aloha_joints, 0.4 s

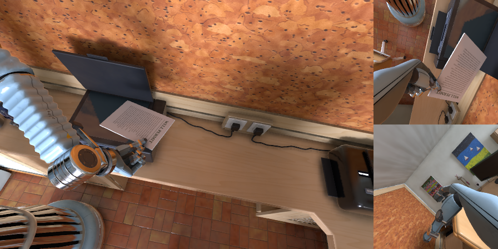R joints 42 9 7 122 31 -68 81, 567 -42 760, 23 97 -4, 96 -23 13, 108, tips 16 23 126, 25 155 127, 7 155 127, -11 156 122, -28 156 103. L joints 52 56 -73 84 41 -77 -76, 537 401 282, 56 81 -15, 14 8 99, 0, tips 19 -84 125, 18 -97 127, 7 -68 80, -10 -65 58, -22 -63 51. Torso joints 655. Camera 668 186 837, -1 49 -87, 98 18 8
[0.911, 0.975, -1.279, 1.461, 0.720, -1.340, -1.330, 0.00, 0.019, -0.084, 0.125, 0.018, -0.097, 0.127, 0.007, -0.068, 0.080, -0.010, -0.065, 0.058, -0.022, -0.063, 0.051, 0.728, 0.164, 0.124, 2.138, 0.534, -1.189, 1.410, 1.00, 0.016, 0.023, 0.126, 0.025, 0.155, 0.127, 0.007, 0.155, 0.127, -0.011, 0.156, 0.122, -0.028, 0.156, 0.103, 0.655]

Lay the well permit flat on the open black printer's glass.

[0.756, 1.061, -1.275, 1.519, 0.746, -1.324, -1.210, 0.00, 0.015, -0.101, 0.116, 0.022, -0.075, 0.118, 0.007, -0.067, 0.076, -0.010, -0.065, 0.058, -0.021, -0.063, 0.051, 0.728, 0.164, 0.124, 2.138, 0.533, -1.189, 1.411, 1.00, 0.016, 0.023, 0.126, 0.025, 0.155, 0.127, 0.007, 0.155, 0.127, -0.011, 0.156, 0.122, -0.028, 0.156, 0.103, 0.655]
